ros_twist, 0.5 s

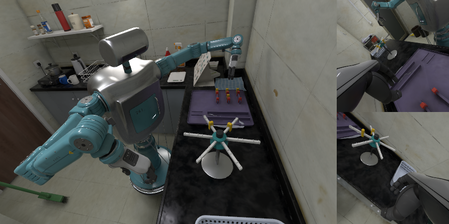R 489 -309 313, -24 -9 -97, 84 47 -26, 52, tips 15 14 124, 21 80 125, 4 80 125. L 413 556 238, 0 -2 -100, -37 93 -2, 22, tips 15 -28 124, 24 -66 126, 6 -65 126. Base. Camera 782 -398 766, -58 53 -62, 75 65 -14

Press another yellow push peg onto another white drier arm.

right_twist: {linear: {x: 0.000, y: 0.000, z: 0.000}, angular: {x: 0.00, y: 0.00, z: 0.00}}
right_gripper: {position: 0.052}
right_thumb: {thumb_x: 0.000, thumb_y: 0.000, thumb_z: 0.000}
right_index: {index_x: 0.000, index_y: 0.000, index_z: 0.000}
right_middle: {middle_x: 0.000, middle_y: 0.000, middle_z: 0.000}
left_twist: {linear: {x: -0.044, y: 0.099, z: -0.218}, angular: {x: 0.01, y: 0.01, z: 0.24}}
left_gripper: {position: 0.022}
left_thumb: {thumb_x: 0.000, thumb_y: 0.000, thumb_z: 0.000}
left_index: {index_x: 0.000, index_y: 0.000, index_z: 0.000}
left_middle: {middle_x: 0.000, middle_y: 0.000, middle_z: 0.000}
cmd_vel: {linear: {x: 0.000, y: 0.000}, angular: {z: 0.000}}
